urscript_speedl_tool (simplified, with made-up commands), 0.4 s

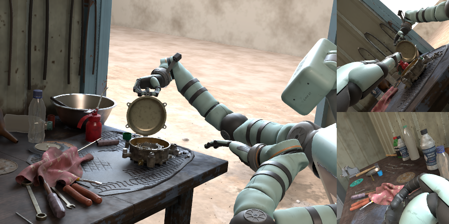R -26 370 1608, 18 38 -91, -98 0 -19, 0, tips 15 32 91, 15 50 91, 5 38 55. L 175 457 1275, -39 81 44, 53 59 -61, 19, tips 58 -74 73, 26 -102 96, 4 -110 101. Camera 545, 2 25 97, 100 -9 0

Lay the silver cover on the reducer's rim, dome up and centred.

right: speedl(in_tool([0.005, -0.001, 0.057, 0.02, 0.01, -0.01]), a=5)
right: rq_move(255)
right: set_thumb([0.000, 0.000, 0.000])
right: set_index([0.000, 0.000, 0.000])
right: set_middle([0.000, 0.000, 0.000])
left: speedl(in_tool([0.000, 0.000, 0.000, 0.00, 0.00, 0.00]), a=5)
left: rq_move(194)
left: set_thumb([0.000, 0.000, 0.000])
left: set_index([0.000, 0.000, 0.000])
left: set_middle([0.000, 0.000, 0.000])
